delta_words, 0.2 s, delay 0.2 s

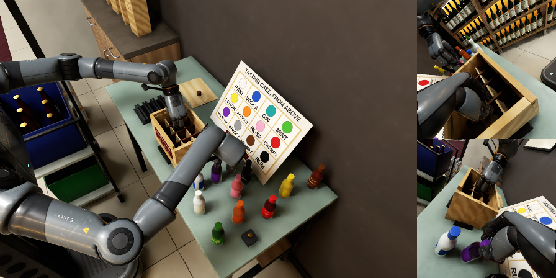R 23 782 547, 0 100 0, -19 0 98, 11, tips 17 33 123, 25 60 125, 6 61 124, -14 42 57. L -141 804 748, -5 99 12, -45 -13 88, 1, tips 17 -37 124, 24 -55 124, 6 -54 124, -14 -42 57. Base. Camera 911, 0 77 64, 100 1 0

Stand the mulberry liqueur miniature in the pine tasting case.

R up 7 close 11t503519493i499489496m500490496r500500500 L up 5 away 1 tipaway 0 open 8t500504500i500495500m500496500r500501500 B500500500
